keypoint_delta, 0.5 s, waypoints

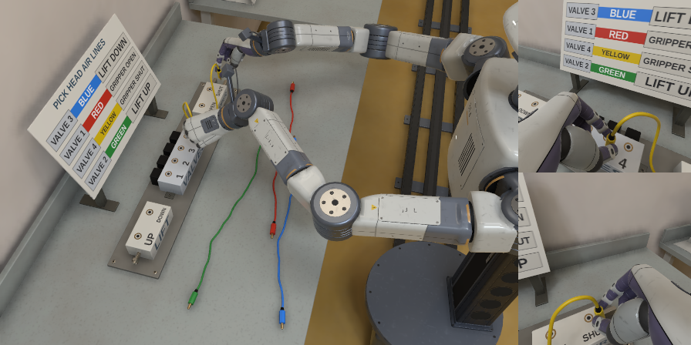R -115 977 1125, -52 82 -24, -52 -8 85, 2, tips 15 35 124, 16 59 126, 6 45 63, -10 43 57, -22 42 51. L -175 978 900, -31 80 51, 88 4 46, 3, tips 16 -34 125, 17 -58 127, 7 -45 64, -10 -43 56, -22 -42 51. Base. Camera 1099, -1 79 61, 100 1 0

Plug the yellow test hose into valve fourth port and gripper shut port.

R477522507482487494488489487t501508498i501491497m500500500r500500499l500500500 L477520530491491507500492511t502487496i501513495m500500499r500500500l500500500 B500500500
